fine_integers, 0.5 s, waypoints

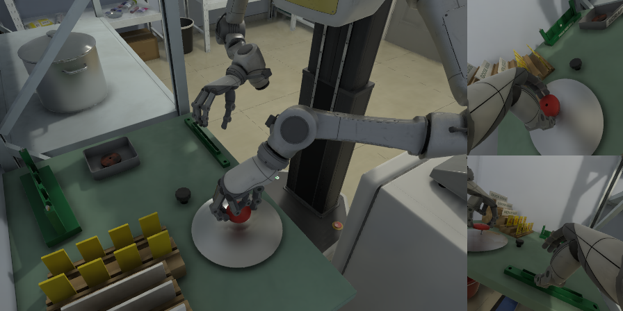R 414 -16 930, 48 34 -81, 87 -7 49, 62, tips 12 12 134, 25 90 136, 6 89 135, -11 90 131. L 547 254 911, 0 0 -100, -95 30 0, 50, tips 13 -16 134, 26 -82 136, 7 -83 135, -11 -46 60. Base. Camera 841 613 1476, -46 -59 -66, -78 62 0
41378,-1573,93001,20166,20618,9207,6174,1221,1172,13396,2461,8991,13560,636,8942,13532,-1124,9027,13133,54700,25374,91123,-18592,25298,-46,5001,1292,-1603,13396,2615,-8189,13565,696,-8257,13507,-1073,-4638,5988,0,0,0

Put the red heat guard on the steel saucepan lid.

41389,-1591,92996,20169,20619,9205,6176,1260,1195,13399,2464,8986,13562,639,8937,13536,-1127,9010,13132,54828,25311,91005,-18573,25283,10,3538,1366,-2556,13314,2562,-7746,13519,679,-7812,13396,-1071,-4624,6022,-10,-11,-2
